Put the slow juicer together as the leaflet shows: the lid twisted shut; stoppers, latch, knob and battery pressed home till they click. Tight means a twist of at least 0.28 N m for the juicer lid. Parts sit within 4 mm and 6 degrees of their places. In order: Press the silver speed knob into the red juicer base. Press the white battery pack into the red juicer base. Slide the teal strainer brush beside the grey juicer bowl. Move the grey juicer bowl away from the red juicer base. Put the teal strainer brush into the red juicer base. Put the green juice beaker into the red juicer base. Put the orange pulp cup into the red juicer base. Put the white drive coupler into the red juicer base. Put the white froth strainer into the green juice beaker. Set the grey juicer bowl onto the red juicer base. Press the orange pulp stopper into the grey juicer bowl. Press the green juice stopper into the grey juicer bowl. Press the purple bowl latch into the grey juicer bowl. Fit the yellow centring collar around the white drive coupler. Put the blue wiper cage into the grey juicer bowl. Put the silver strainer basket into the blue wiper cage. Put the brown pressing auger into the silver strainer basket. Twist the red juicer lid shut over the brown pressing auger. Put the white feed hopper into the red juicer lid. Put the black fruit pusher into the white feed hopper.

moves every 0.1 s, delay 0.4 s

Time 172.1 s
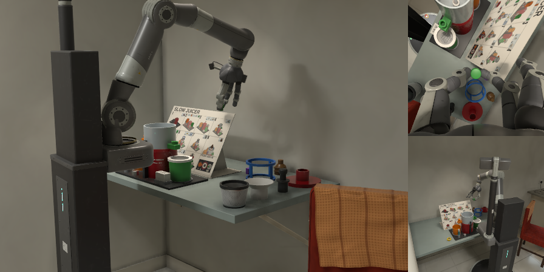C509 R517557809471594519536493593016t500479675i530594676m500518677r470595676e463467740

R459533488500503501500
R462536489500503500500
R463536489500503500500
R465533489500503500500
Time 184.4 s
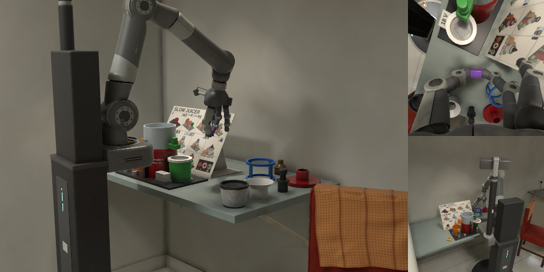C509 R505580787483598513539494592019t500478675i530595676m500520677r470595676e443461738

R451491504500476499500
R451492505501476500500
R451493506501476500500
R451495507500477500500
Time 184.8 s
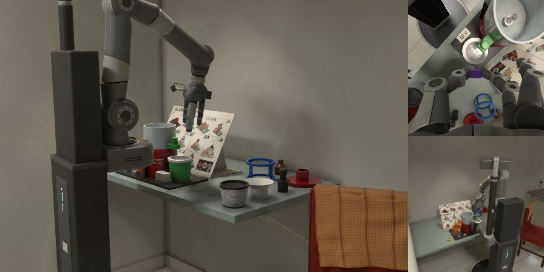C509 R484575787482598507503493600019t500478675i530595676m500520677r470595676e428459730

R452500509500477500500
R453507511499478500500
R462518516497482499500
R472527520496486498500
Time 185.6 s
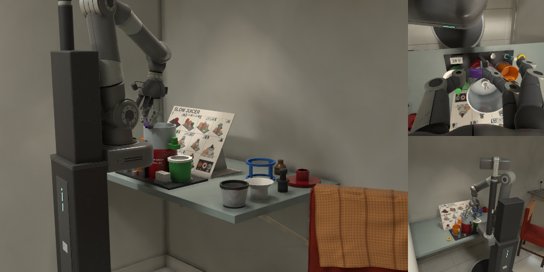C509 R443575793485599494439495579019t500478675i530595676m500520677r470595676e414460720

R500500500
hold
hold
R501504500500499500500
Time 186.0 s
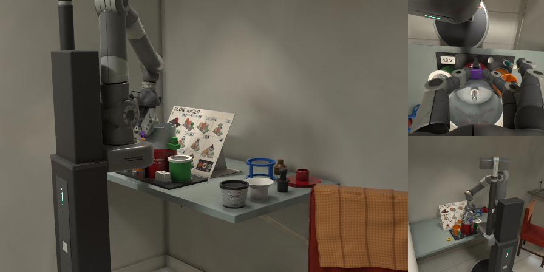C509 R439584800487598488432500574019t500478675i530595676m500520677r470595676e423459731

R501507499
R501508499499499500500
R500508500
R500507500
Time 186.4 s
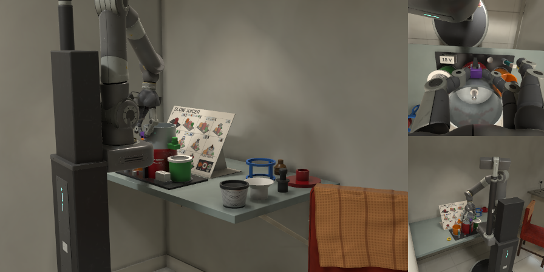C509 R439584800487599489432499574019t500478675i530595676m500520677r470595676e422459731

R501506499
R500506499
R500507499
R500508499
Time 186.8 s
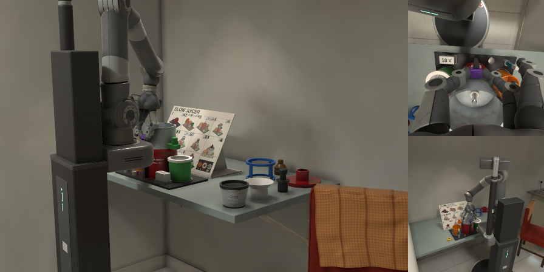C509 R439588800487598488431500573019t500478675i530595676m500520677r470595676e425459733

R500510499
hold
hold
R500506499
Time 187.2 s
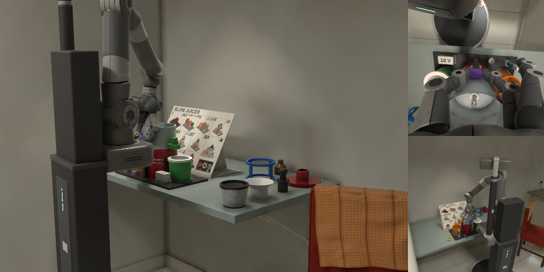C509 R439590800487598488431500573019t500478674i530595676m500520677r470595676e425459735

R500503499
R500500499
R500498499
R500498499
hold
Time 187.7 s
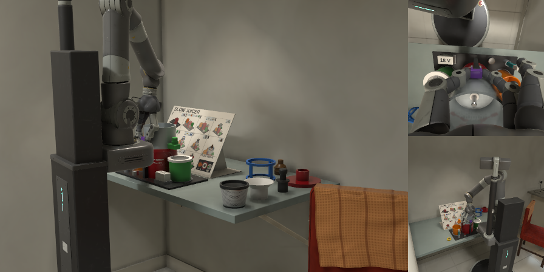C509 R439590800487599488431500573018t500479674i530595676m500520677r470595676e426459735

hold
R500500500
hold
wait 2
Rt500517493m500473488
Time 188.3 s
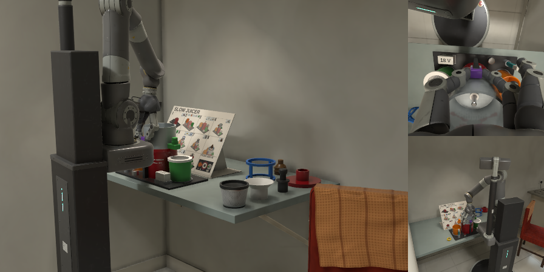C509 R439589800487598488431500573019t500478674i530595676m500520677r470595676e425459734

Rt500503499m500495499
Rt500499500m500501500
Rt500498500m500502500
Rt500497500m500503500
Rt500496500i500505497m500504500r500505498
Rt500494500i500517491m500505500r500515492
Rt500496500i500522487r500517490
Rt500497501i500517489r500516490
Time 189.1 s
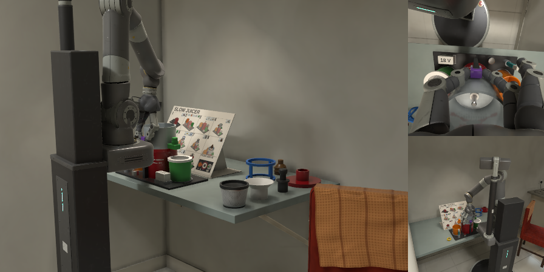C509 R439589800487598488431500573024t500475675i530595676m500523678r470595676e425459734

Ri500510493r500514490
Ri500508493r500511492
Ri500506494r500508493
Ri500505496
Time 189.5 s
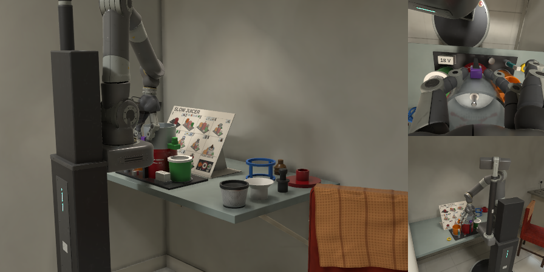C509 R439589800487598488431500573034t500470675i530614666m500528678r470610668e425459735

Ri500503497
hold
Rt500498501i500504496m500502501
Rt500486504i500503497m500514504r500501500
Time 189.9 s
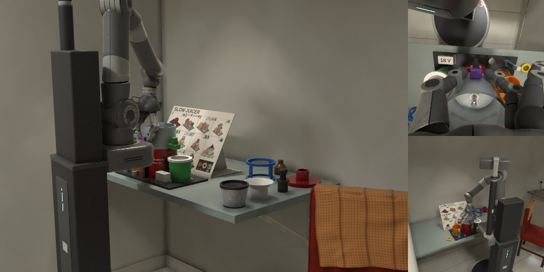C509 R439589800487598488431500573035t500469676i530620661m500528678r470623659e425459735

Rt500464506i500503497m500536506
Rt500451502m500551501
Rt500455497i500506494m500547496
Rt500471495
Rt500481494
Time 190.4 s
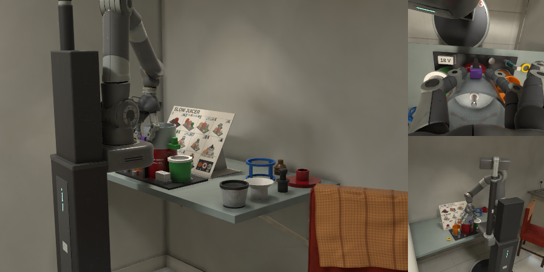C509 R439589800487598488431500573042t500466677i530619662m500532679r470625657e425459735

hold
Rt500494498
R500498499
R500493499500501500500
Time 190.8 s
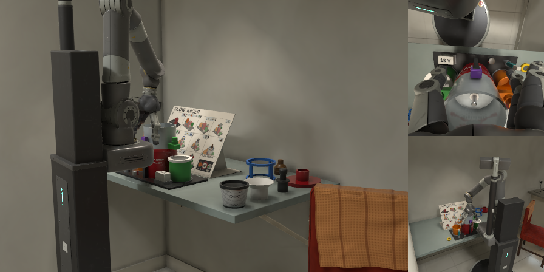C509 R439589800487598488431500573146t500417679i530618662m500586680r470625657e425459735

R498489500500503499500
R493489501501506499500
R488492503501510499500t500507500m500494500
R484498503501514499500t500512500m500489500
